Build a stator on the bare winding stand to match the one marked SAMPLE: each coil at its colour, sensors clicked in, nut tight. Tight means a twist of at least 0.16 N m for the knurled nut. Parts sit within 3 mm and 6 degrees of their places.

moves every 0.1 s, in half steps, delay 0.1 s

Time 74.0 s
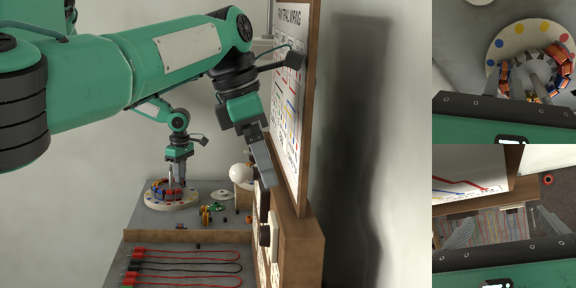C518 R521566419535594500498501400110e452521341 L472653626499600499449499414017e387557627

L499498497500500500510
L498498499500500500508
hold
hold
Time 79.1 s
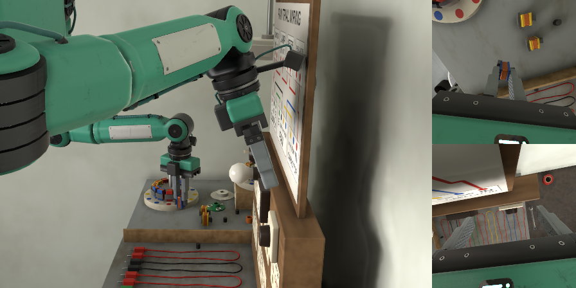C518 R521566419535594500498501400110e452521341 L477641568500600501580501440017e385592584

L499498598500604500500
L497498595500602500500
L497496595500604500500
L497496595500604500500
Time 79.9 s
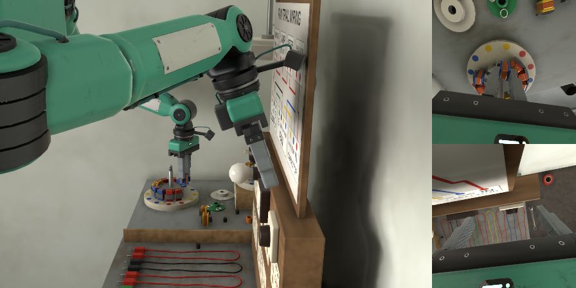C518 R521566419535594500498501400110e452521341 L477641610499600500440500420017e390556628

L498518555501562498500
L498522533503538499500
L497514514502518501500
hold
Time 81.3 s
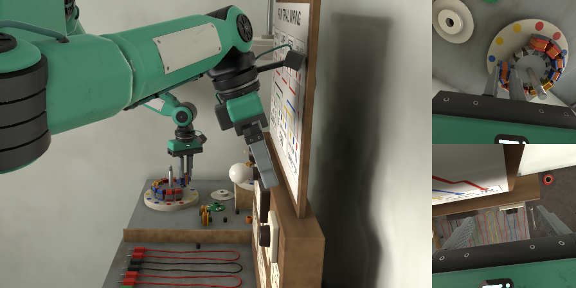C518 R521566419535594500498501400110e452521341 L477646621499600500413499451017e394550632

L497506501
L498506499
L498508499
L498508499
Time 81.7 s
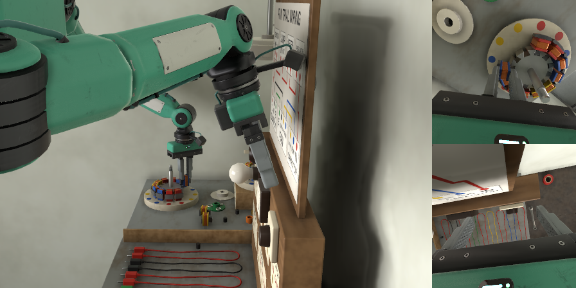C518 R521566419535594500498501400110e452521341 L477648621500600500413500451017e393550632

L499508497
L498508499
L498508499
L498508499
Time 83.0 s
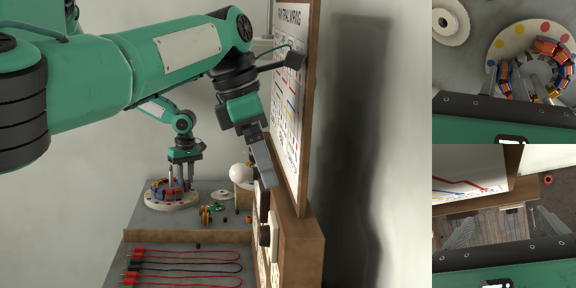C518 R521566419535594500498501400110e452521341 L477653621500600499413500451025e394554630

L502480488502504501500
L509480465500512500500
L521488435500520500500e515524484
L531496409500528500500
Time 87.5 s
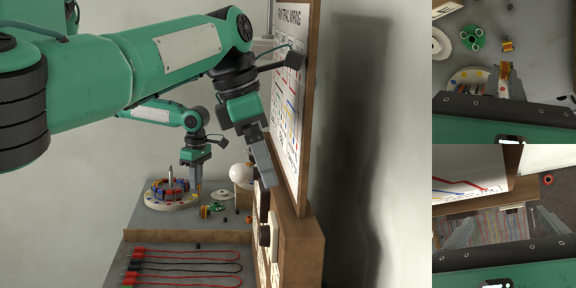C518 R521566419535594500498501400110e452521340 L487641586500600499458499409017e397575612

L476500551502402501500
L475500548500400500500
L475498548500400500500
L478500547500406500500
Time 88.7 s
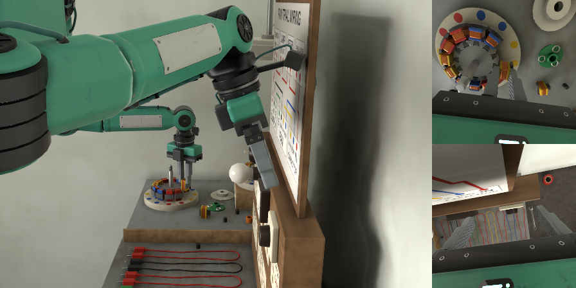C518 R521566419535594500498501400110e452521341 L477646607499600499585500448017e384587595

L496498499
L494502498500498500500
L493504495
L495506496502498501500
L497508497
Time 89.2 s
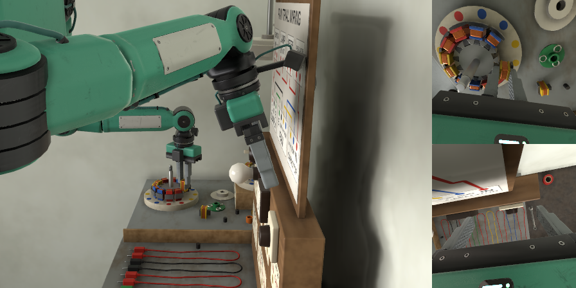C518 R521566419535594500498501400110e452521341 L476647607499600499586500449017e384587594

L498510499
L498510499
L498508499
L498510499
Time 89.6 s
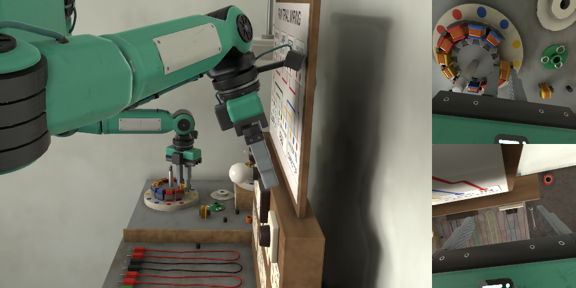C518 R521566419535594500498501400110e452521341 L476649607499600500586501449017e384587594

L498512499
L498510499
L498506499
L498502499
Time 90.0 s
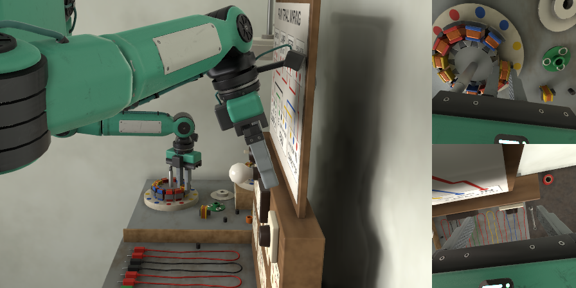C518 R521566419535594500498501400110e452521341 L476652607499600500586501449017e384588593

hold
hold
L498498499500500500510
L498498499500500500508
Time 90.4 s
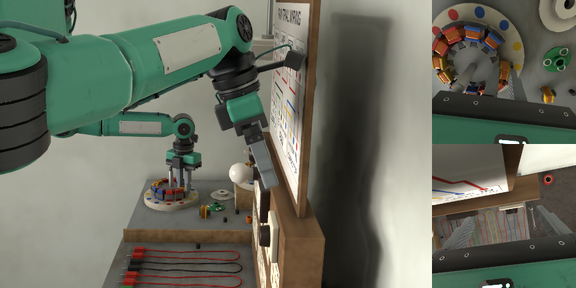C518 R521566419535594500498501400110e452521341 L476653607499600500586501449018e384588593

hold
L498488499
L501478496
L509474482500492500500
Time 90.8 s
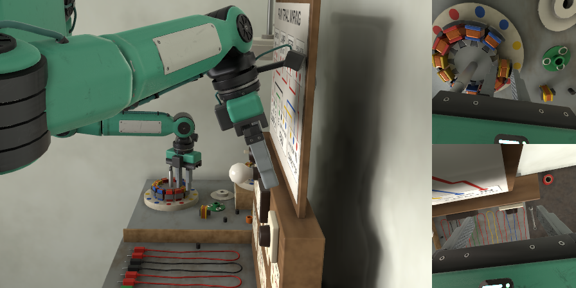C518 R521566419535594500498501400110e452521341 L476651606499600500586501449025e384588593

L520476465500486500500
L536484441500476500500
L551494419500468500500
L555504412500466500500
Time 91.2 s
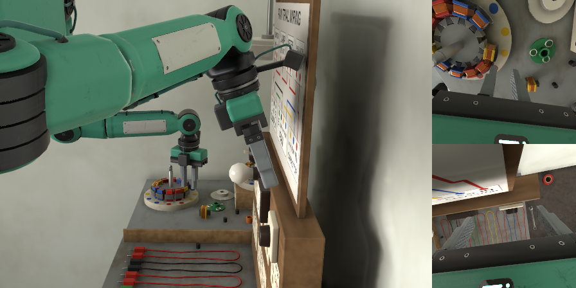C518 R521566419535594500498501400110e452521341 L482647597499600499592501462025e388591588

L551512417501468498500
L537518437501476498500
L523520464500484500500
L510516485
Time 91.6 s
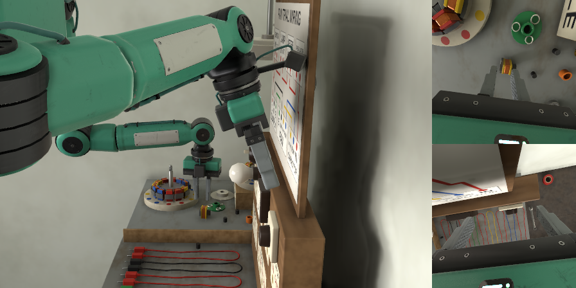C518 R522566418535594500498501400110e452521341 L493650581499600500598501482025e399596574

L502506494
hold
hold
L497506501498498499500
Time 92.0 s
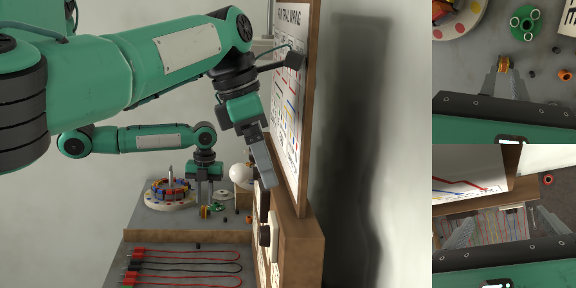C518 R521566419535594500498501400110e452521341 L494652579499600500599501484025e400597572

L497514503
L497518501
L497520501501500498500
L497518501
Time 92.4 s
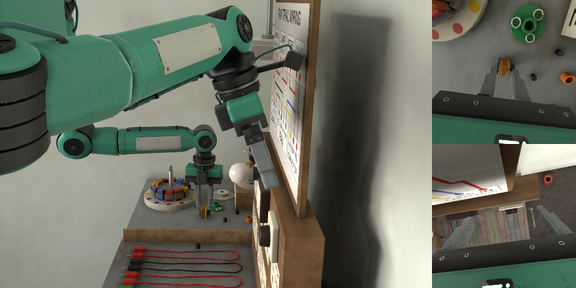C518 R521566419535594500498501400110e452521340 L494655579499600499599501484025e400597572

L497514501
L498508499
L498504499500500500482
hold
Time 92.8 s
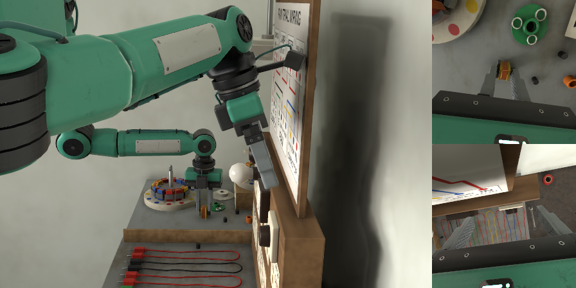C518 R521566419535594500498501400110e452521341 L493658579499600499599500484025e400597571

hold
hold
L497500501
L497490501500504500500
L496472505500510500500
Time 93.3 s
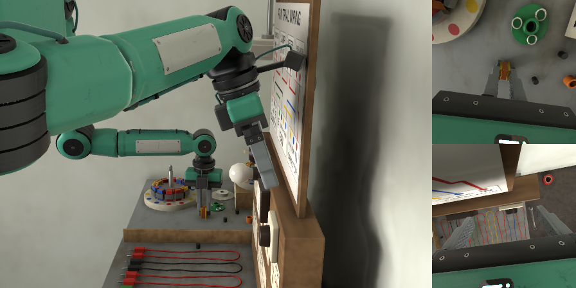C518 R521566419535594500498501400110e452521341 L493658579499600499599501484017e400597571

L493446512500530500500
L488428521500552500500
L484430530500574500500
L481442538499590502500
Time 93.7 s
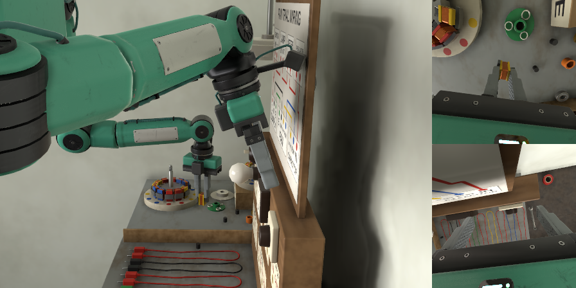C518 R521566418535594500498501400110e452521341 L492646583500600500590500456017e398595579

L480464540499598502500
L480484541498602499500
L480494541498602499500
L480498541500602500500
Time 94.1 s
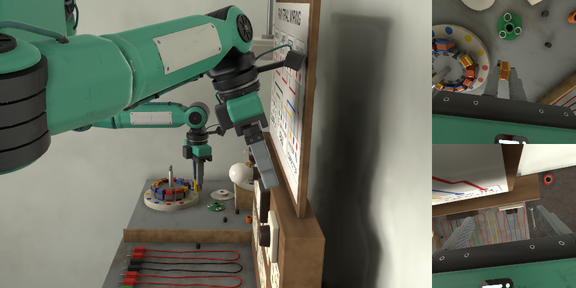C518 R521566419535594500498501400110e452521341 L488639592500600500535500406017e395585600

L480498540502602501500
L480498540500602500500
L480496540500600500500
L480496540500600500500
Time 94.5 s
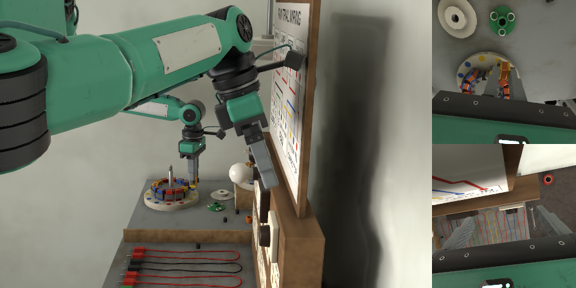C518 R521566419535594500498501400110e452521341 L484640601500600500459500409017e393570617

L480498540500600500500
L480498540500600500500
L484498537500594500500
L486502531500582500500
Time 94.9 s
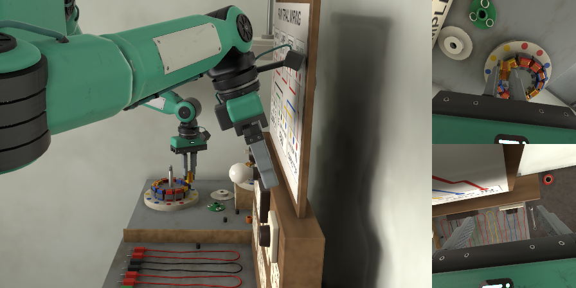C518 R521566419535594500498501400110e452521341 L480640610500600500407500462017e394556628

L488508521500558500500e503482510
L491514512501534498500
L494512504501516498500
L497502501500506500500
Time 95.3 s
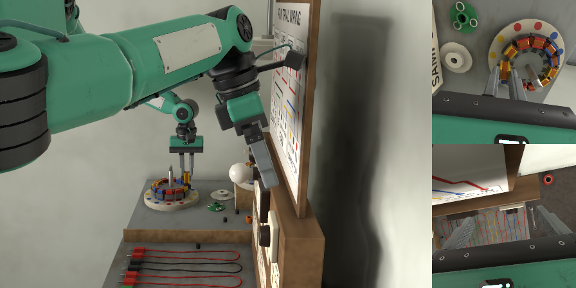C518 R521566419535594500498501400110e452521341 L479642615500600500400500500017e394550632

hold
hold
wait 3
L497496497
hold
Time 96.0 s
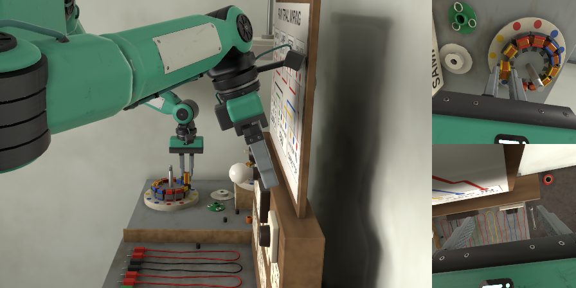C518 R521566419535594500498501400110e452521341 L479642615500600500400500501017e394550632

hold
hold
L499500497
L501502498
L501504498
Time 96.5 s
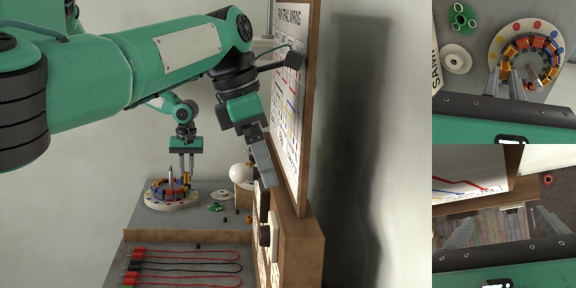C518 R521566419535594500498501400110e452521341 L479643614500600500400500501017e394550632

L499506497
L498508499
L498508499
L498508499
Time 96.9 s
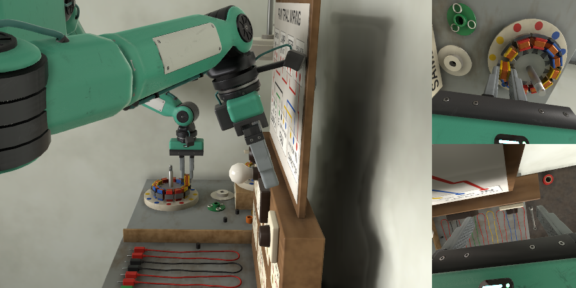C518 R521566419535594500498501400110e452521341 L479645614500600500400500501017e394551631

L498508499
L498508499
L499510497
L497510497
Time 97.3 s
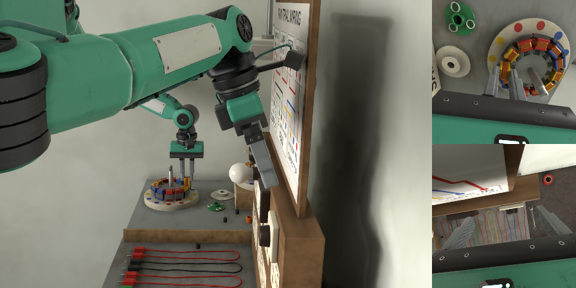C518 R521566419535594500498501400110e452521341 L479647614500600500400500501017e395553630

L496508499
L497508501
L498508499
L498508499
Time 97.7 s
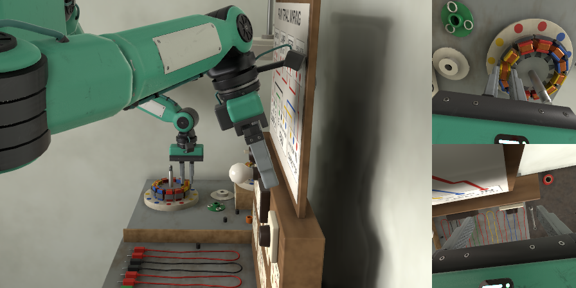C518 R521566419535594500498501400110e452521341 L479650614500600500400500502017e395555629

L498508499
L498508499
L498506499
hold
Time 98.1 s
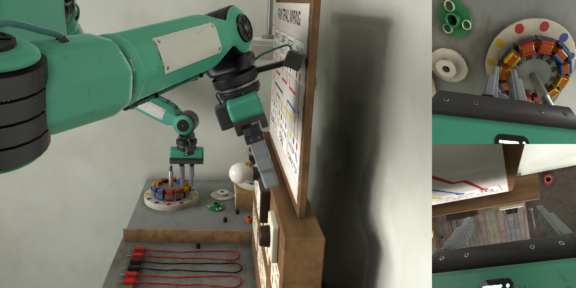C518 R521566419535594500498501400110e452521341 L479652614500600500400500501017e395556628

hold
L498498499503500499510
L498498499502500501508
L498498499500500500500
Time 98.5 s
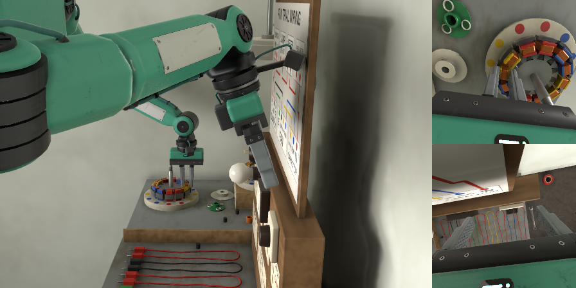C518 R521566419535594500498501400110e452521341 L479652614500600500400500501020e395556628

hold
hold
L498490499
L500480500500498500526
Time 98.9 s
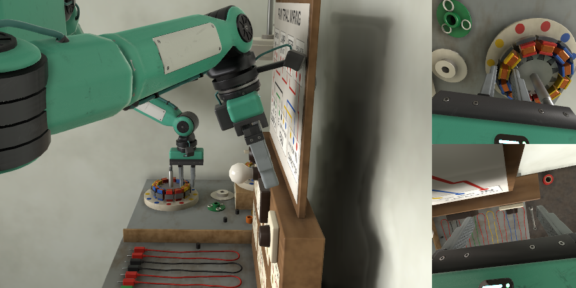C518 R521566419535594500498501400110e452521341 L479652614500600500400500501025e395556628

L514474503500486500500
L531474508500470500500
L560484517500450500500
L584500526500428500500
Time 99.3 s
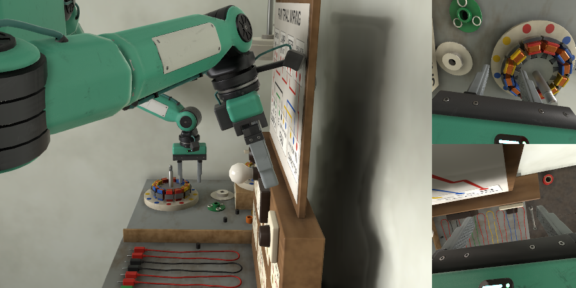C518 R521566419535594500498501400110e452521341 L482648615500600500401500490051e397556628

L592520529500418500500
L590538528500422500500
L571542521503438499500
L545534511503460499500
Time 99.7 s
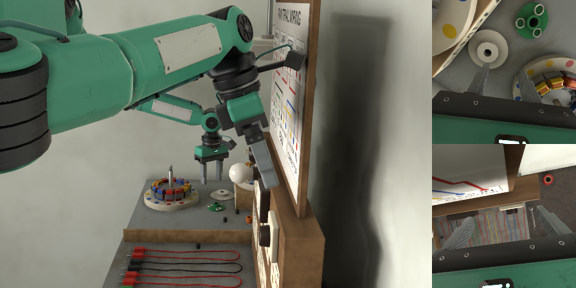C518 R522566419535594500498501400110e452521341 L502652621499600499422498438051e413568617

L521518506503478499500
L505504504
hold
hold
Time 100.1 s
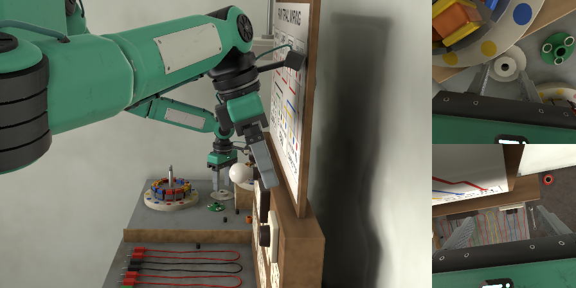C518 R521566419535594500498501400110e452521340 L509657622499600500436499423051e420572611

hold
hold
hold
L497498501
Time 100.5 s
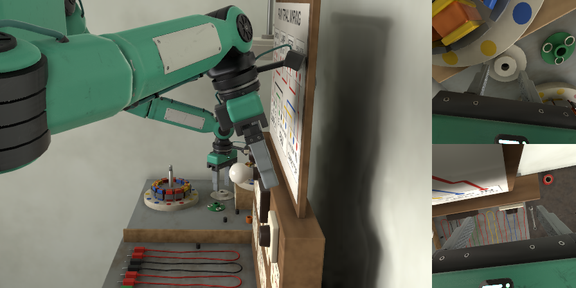C518 R521566419535594500498501400110e452521340 L509657623499600500436499424051e420572611

hold
L498498499
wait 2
L499500497
L500502496498500499500
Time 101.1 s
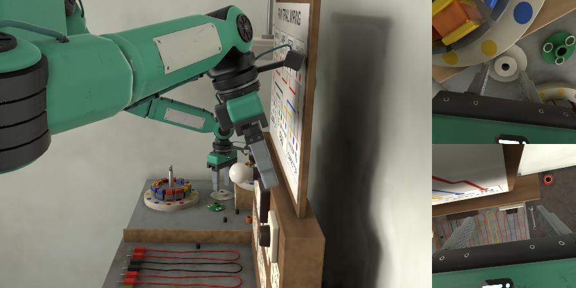C518 R521566419535594500498501400110e452521340 L509657623499600500436499424051e420572611

L500506494
L500510496
L499512497
L499514497
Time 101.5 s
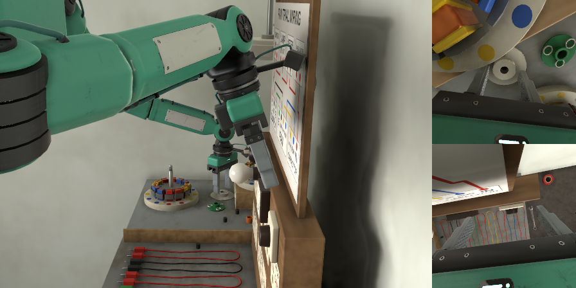C518 R521566419535594500498501400110e452521340 L509660622499600499436499424051e421572610

L496514499
L496510499
L498504499
L498502499500500500479
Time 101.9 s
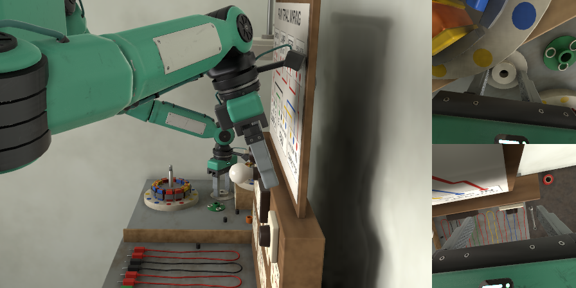C518 R521566419535594500498501400110e452521340 L509663622499600499435499424051e422573609

hold
hold
hold
L498496499
L498486499
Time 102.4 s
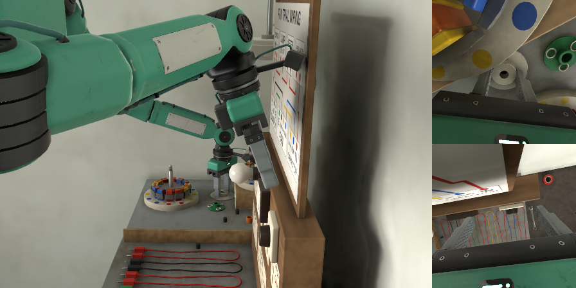C518 R521566419535594500498501400110e452521340 L509663622499600499435498424040e423573608

L496472500
L485450499
L472430494
L442404488
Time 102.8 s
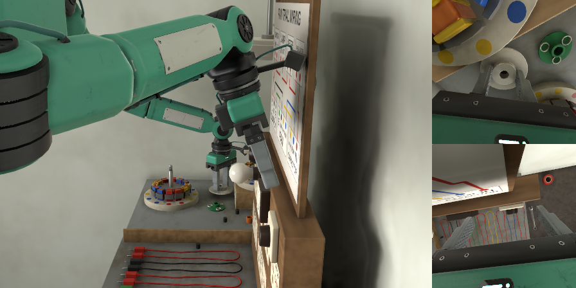C518 R522566419535594500498501400110e452521340 L507655622499600500436499424040e419572611

L412390483
L392396480e393440561
L382410478e394434553
L385440477e401436539
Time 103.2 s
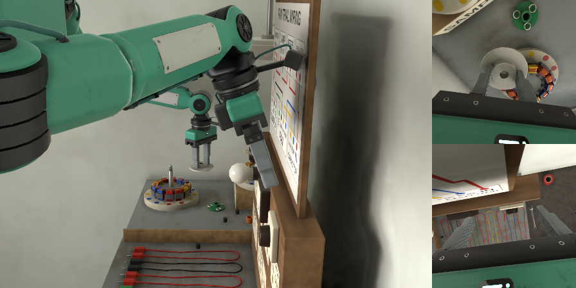C518 R521566419535594500498501400110e452521340 L487633619500600500436500423040e399561625

L391468477e412446522
L417496483e435468507
L446516490
L472518494
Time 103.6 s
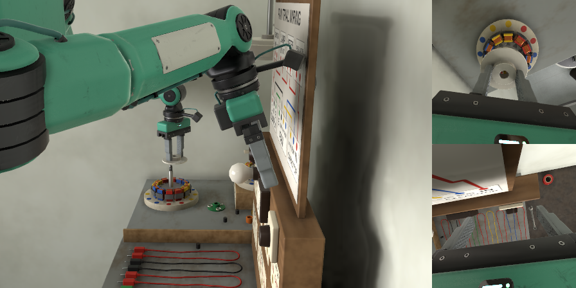C518 R521566419535594500498501400110e452521341 L467629615500600500436500423040e379549630

L490506498
L496500499
hold
hold
hold
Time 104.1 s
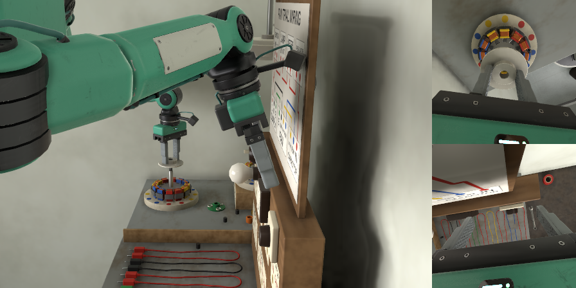C518 R521566419535594500498501400110e452521341 L465631615499600500436499423040e376549630

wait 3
L496498499
L497502497
L497506497
L498508499
L498508499
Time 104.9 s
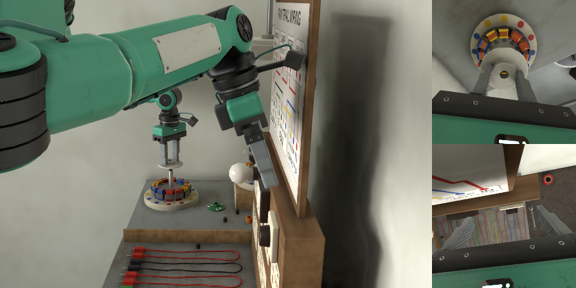C518 R521566419535594500498501400110e452521341 L465632615499600500436499423040e376550629

L498510499
L498510499
L498508499
L496508499
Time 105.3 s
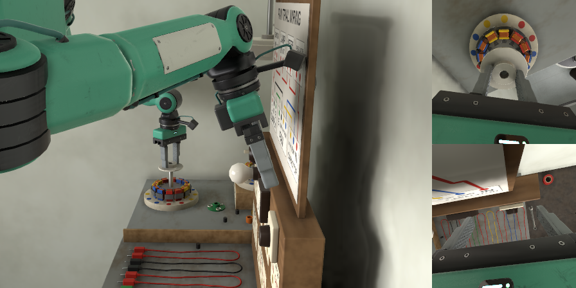C518 R521566419535594500498501400110e452521341 L465634615499600500436499423040e377551629

L496508499
L498508499
L499510497
L499508497
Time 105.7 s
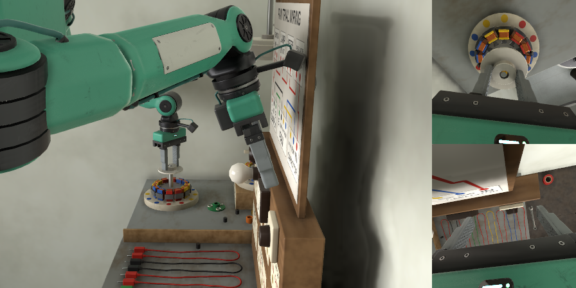C518 R521566419535594500498501400110e452521341 L465636615499600500436499423040e377552628

L498504499
hold
hold
L498498499
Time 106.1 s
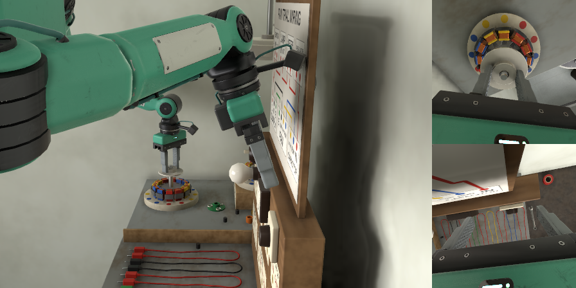C518 R521566419535594500498501400110e452521341 L465638615499600500436499423040e377553628

L498508499
L498520499
L498534499
L498542499
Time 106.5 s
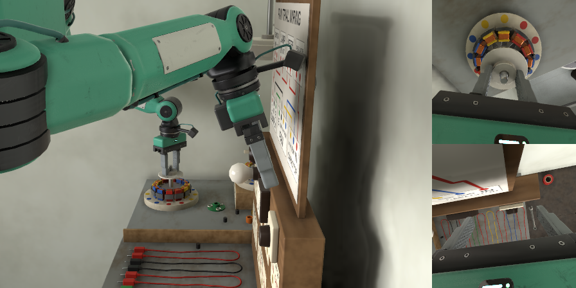C518 R521566419535594500498501400110e452521341 L465641615499600500436499423040e377554627

L498542499
L496538499
L498522499
L498508499500500500511
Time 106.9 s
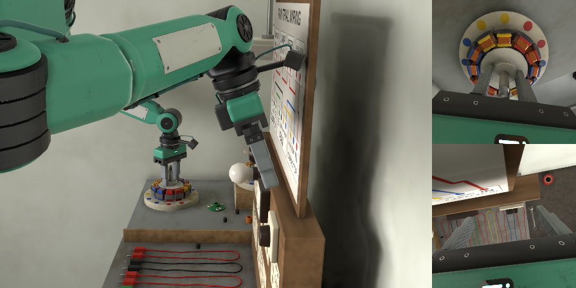C518 R521566419535594500498501400110e452521341 L465651615499600500436499423040e379559624

hold
hold
hold
L499496497501498498500
L506486496501496498500
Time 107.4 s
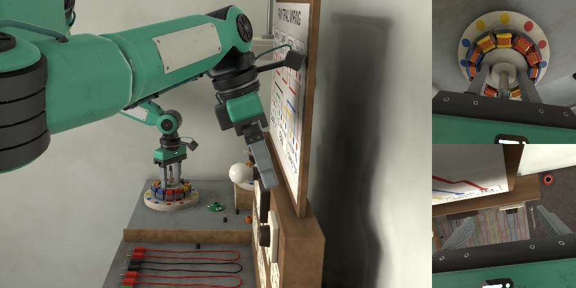C518 R521566419535594500498501400110e452521341 L465651615499600500436499423051e379560623

L519474490500490500479
L544474481500476500500
L574482469500462500500
L598492458500450500500
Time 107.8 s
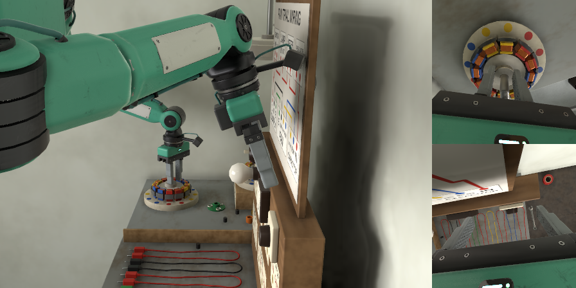C518 R521566419535594500498501400110e452521341 L470647612500600500444500417030e382562622

L611504451500442500500
L609528452500444500500
L598544458500450500500
L570542469500464500500
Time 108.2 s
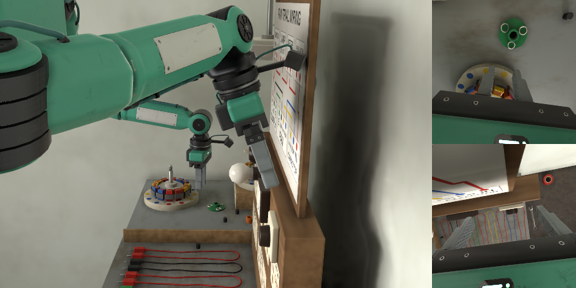C518 R522566419535594500498501400110e453521341 L493649602499600499481499402030e401577609

L540532481503480499500
L514516492503490499500
L501504498
hold
